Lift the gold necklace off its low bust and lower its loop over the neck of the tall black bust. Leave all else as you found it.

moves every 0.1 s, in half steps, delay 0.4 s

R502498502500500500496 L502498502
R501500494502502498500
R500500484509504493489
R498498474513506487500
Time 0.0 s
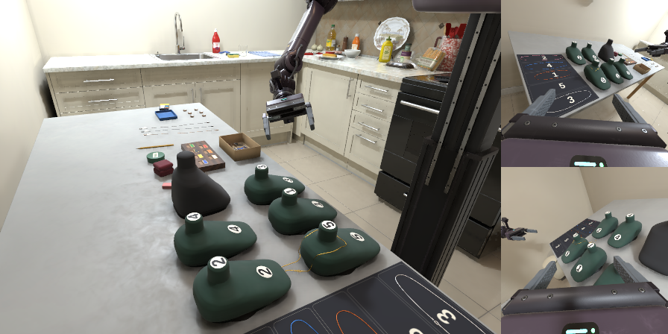C527 R531573435503537407404528508110e563486537 L617581331410535525519480596110e705482334

R497498464520508484488
R498498456522508480500
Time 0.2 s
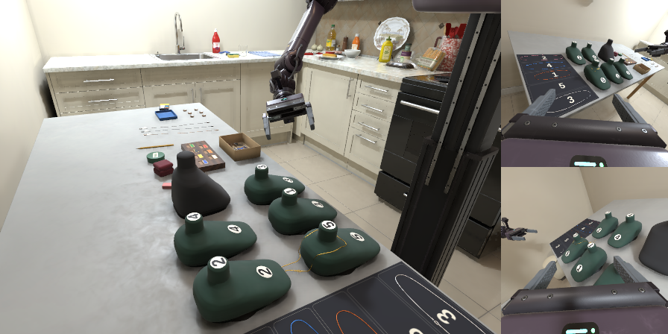C527 R531573435503537407405529508110e563486537 L617581332410536525519479596110e705482334

R501498452524508478492
R501498452526510478500
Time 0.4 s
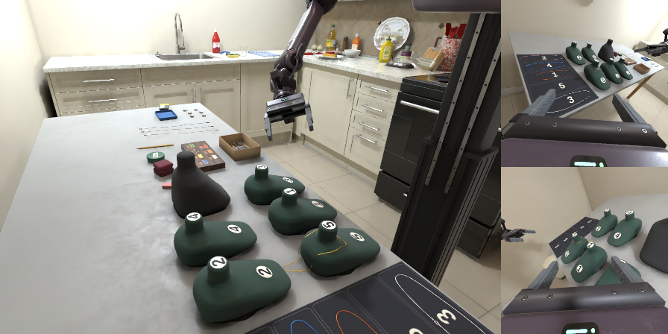C527 R531573433503541409406532511099e563487537 L617581332410536525519480596110e705482334

R498498454526510478491
R498496454526510476500
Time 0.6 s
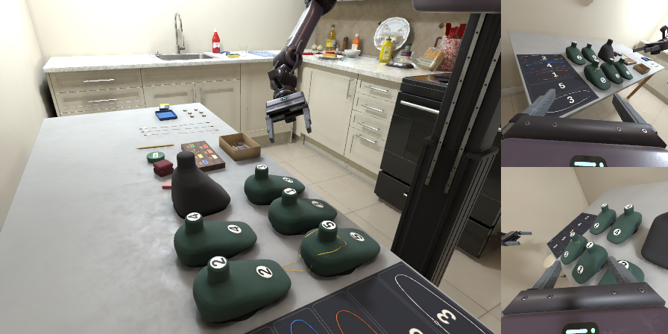C527 R530573428503548412409537517090e562487536 L617581332410536525519480596110e705482334

R498496454526510476492
R500498454526510478500
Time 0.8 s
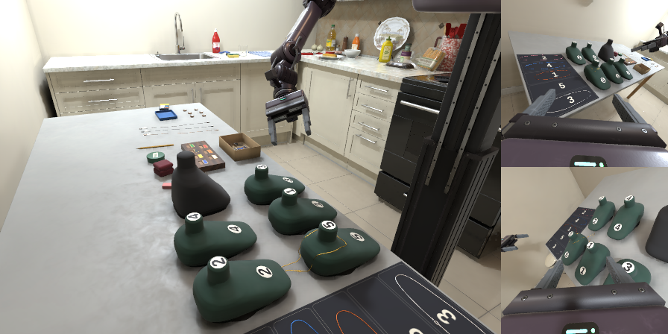C527 R530573422505555417413543523082e561490534 L617581331410536525519479596110e705482334

R499496452524510478492
R501496452524510478500
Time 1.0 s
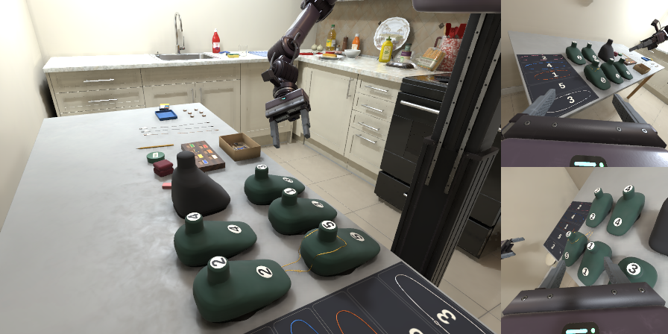C527 R530573417507563422418547531073e559493530 L617581331410536525519479596110e705482334

R500496454526510478491
R500496454526510476500
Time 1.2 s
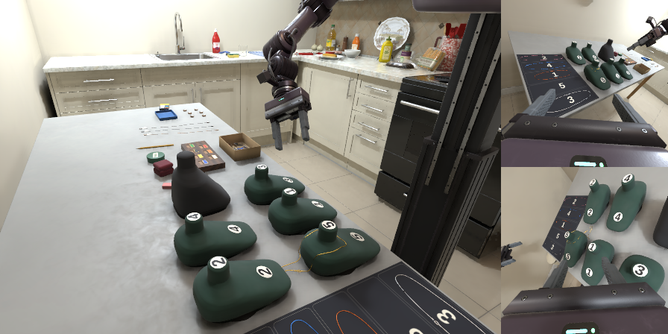C527 R529573412510569429423551539065e556497525 L617581331410536525519479596110e705482334

R500494454526510476492
R500494454526510478500
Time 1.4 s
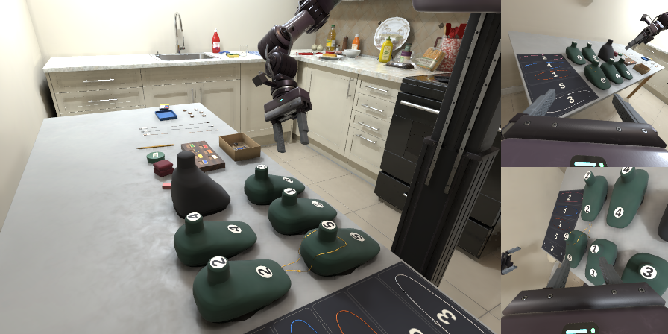C527 R529572406513575435430553547057e553501519 L617581331410536525519479596110e705482334

R500494454524510478491
R502494454524510478500e463486400
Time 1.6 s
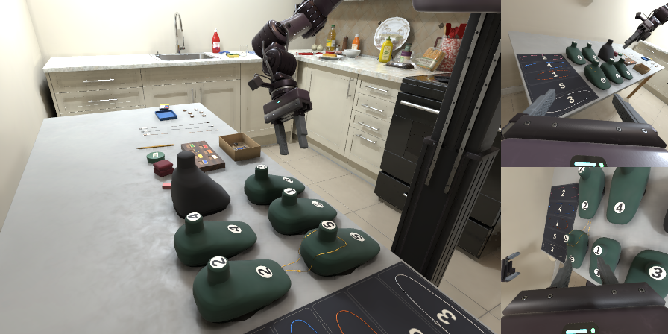C527 R529572401517580442436554555048e549504510 L617581331410536525519479596110e705482334

R502492454526510478492e459470398
R500492454526510478500e464462394
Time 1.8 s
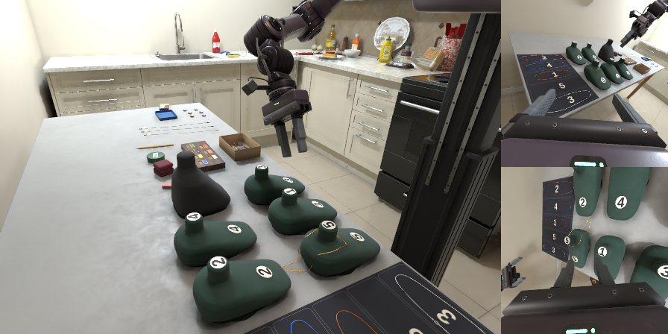C527 R529572395522583449443553563039e545506500 L617581331410536525519479596110e705482334

R500492454524510478493e472456389
R502492458524510478500e482450392 L500498502
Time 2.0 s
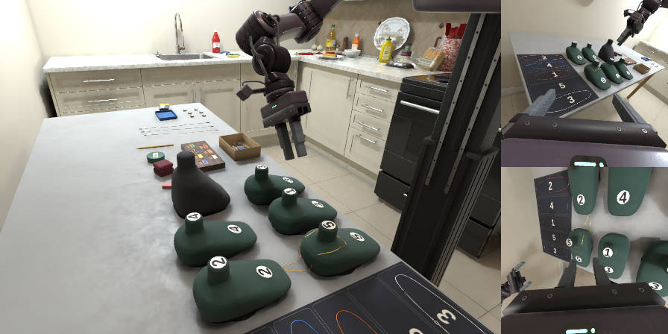C527 R529571390528585456450552570030e542507490 L617581331410536525519479596110e705482334

R502492462522508482497e490446393
R501494472517506486500e503452404
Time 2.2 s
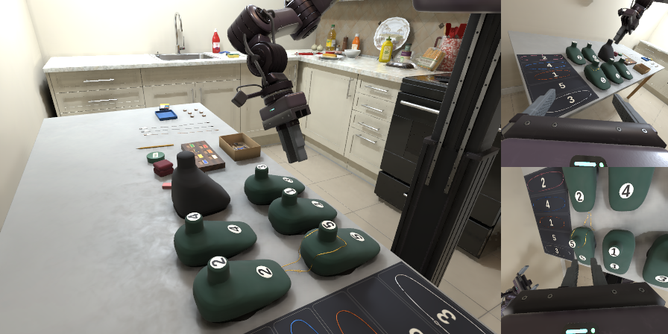C527 R529570384533587464457548577022e537504479 L617581331410536525519479596110e705482334

R500494482511506489500e507460424
R501494492507504495500
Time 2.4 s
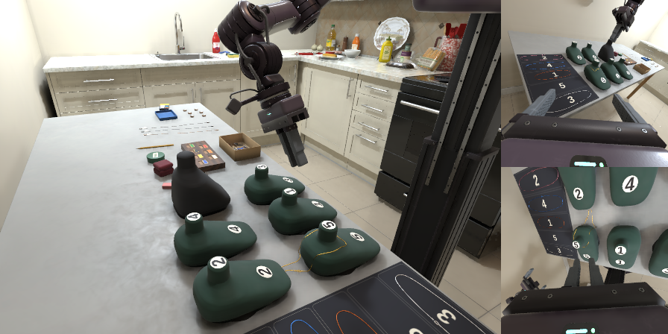C527 R529570379540587471464544582015e534499467 L617581331410536525519479596110e706482335

hold
R502498504
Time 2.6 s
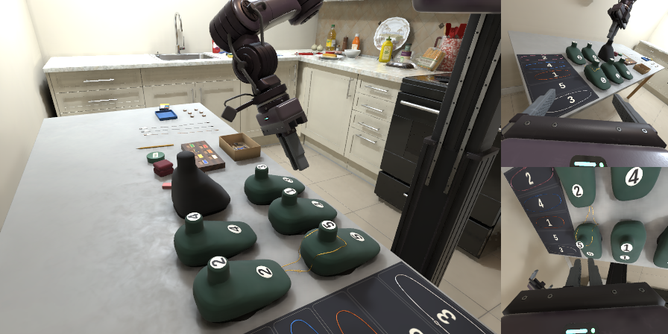C527 R529569375545586476470539587012e533493456 L617581331410536525519479596110e706482334

hold
hold
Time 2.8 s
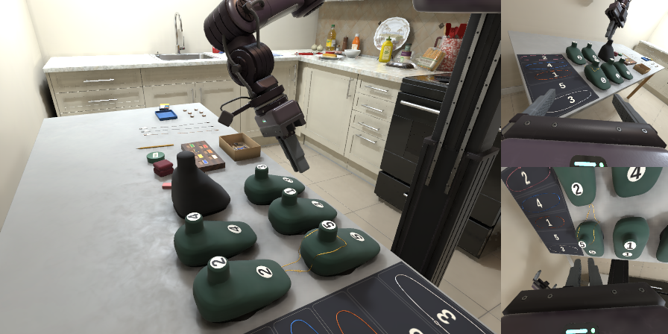C527 R529569373548585479473537589012e534489448 L617581331410536525519479596110e706482334

R502502502 L502504500
R502514502e503514492 L502516502e498520500
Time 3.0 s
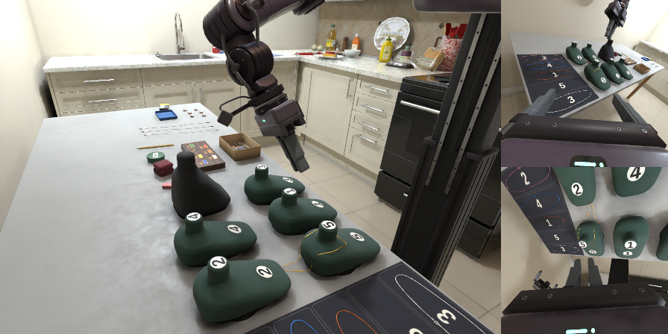C527 R529569373548585479473537589012e534488446 L617581331410535525519479596110e706482334

R504530504e500532496 L500530502e498534498
R503544506e503542494 L500542504e498546500
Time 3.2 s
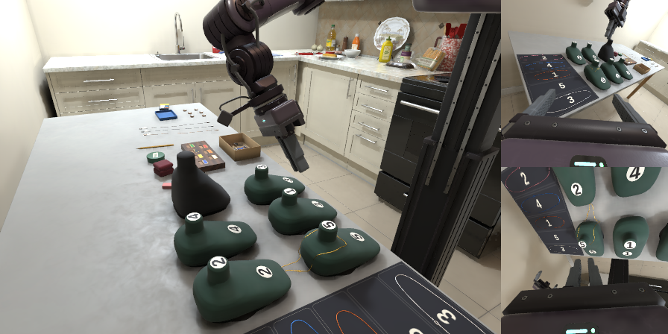C527 R529569373548585479473537589012e534488446 L617581331410536525519479596110e706482334

R500550504e505540488 L500548502e498552504
R502550502e505540486 L502550504e498554504
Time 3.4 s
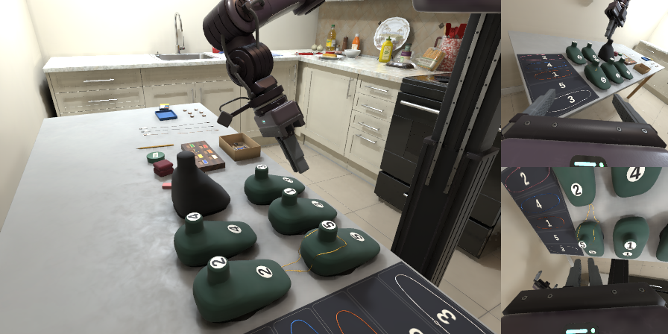C527 R529569372548585479473537589012e534488445 L617582331410535525519479596110e705482335

R502540502e503540492 L502542502e498546500
R502536502e503538494 L502538502e498542498
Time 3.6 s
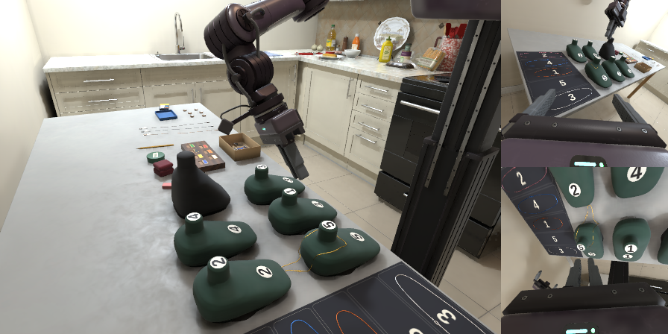C527 R529574373548586479473537589012e534492446 L617586331410535525519479596110e705486335

R502540504e503538494 L500538502e498542498
R502540504e503538494 L500540504e498544500
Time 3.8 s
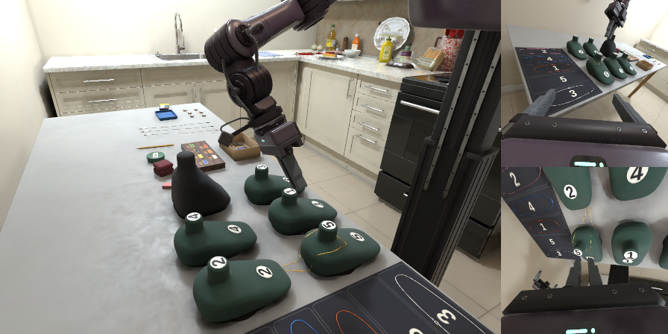C527 R529580373548585479473537589012e535496445 L617592331410535525519479596110e705492335

R502536504e500538496 L500536502e500540498
R502524504e498536502 L500524502e503530494
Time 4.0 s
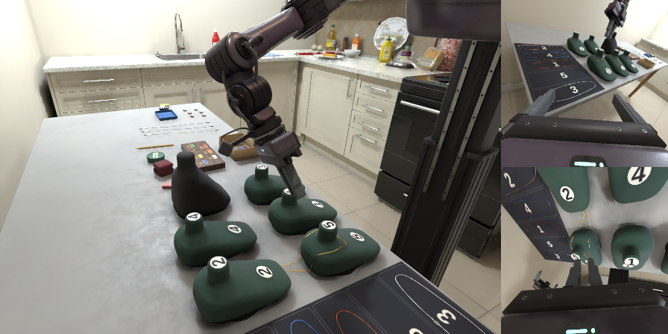C527 R529584372548585479473537589012e535501445 L617597331410535525519479596110e705497335

L502508502
R502500504
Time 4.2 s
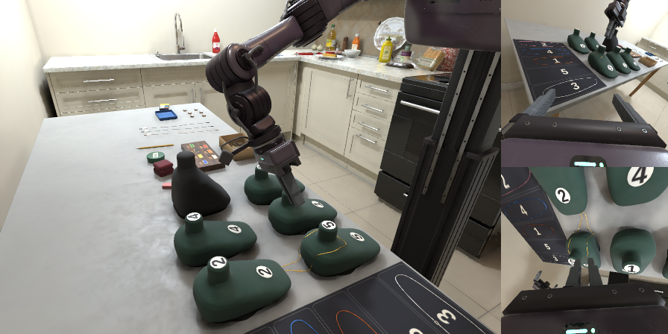C527 R529589373548586479473537589012e535506445 L617602331410535525519479596110e705501335

R504498504
hold
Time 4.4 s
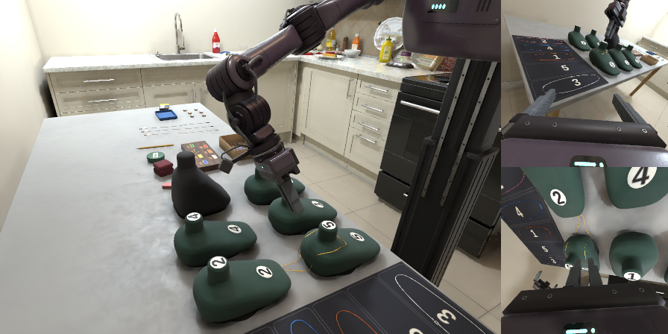C527 R529593373548585479473537589012e535510445 L617606331410535525518479596110e705506335

L500500502
R502502502
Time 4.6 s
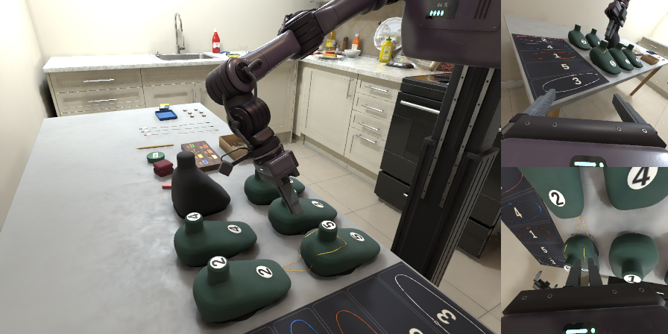C527 R529594372548585479473537589012e534513446 L617606331410536525519479596110e706507334

R510514499
R518526496502500498500
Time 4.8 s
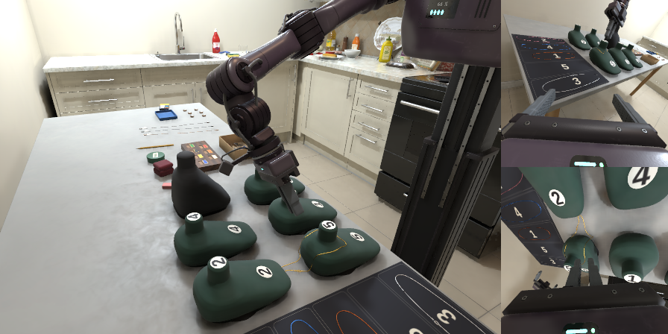C527 R529594373548585479473537589012e534513446 L617606331410535525519479596110e706507334

R523536494504502496500e520490454
R523538490504502498500e525488446
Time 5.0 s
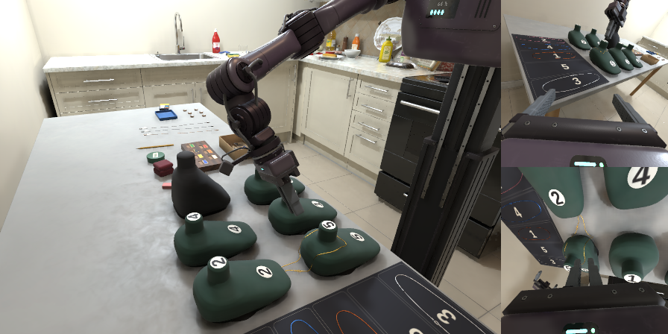C527 R529594373548585479473537589012e534513446 L617606331410535525519479596110e706507335

R519532494e526496454
R516522498500500500500e521500466
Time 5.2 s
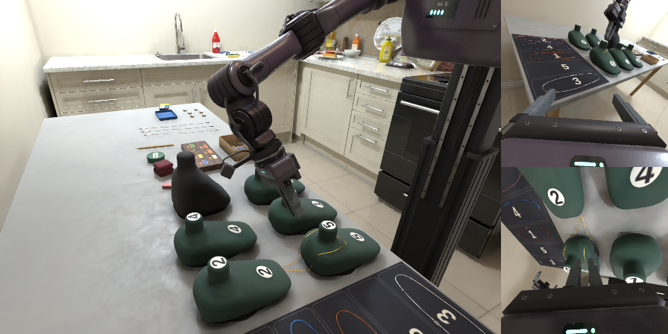C527 R531596372548585480473536589012e535513445 L617606331410536525519479596110e706507335

R512516501e516498477
R508510503e509500485
